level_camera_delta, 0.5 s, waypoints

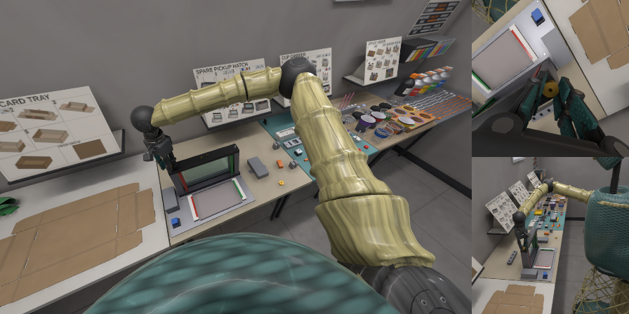R -289 525 425, -1 100 0, -90 -1 43, 23. Base. Head -11 48. Camera 762, 0 74 67, 100 0 0

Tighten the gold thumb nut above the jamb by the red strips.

R500501500499619499491 B500500500
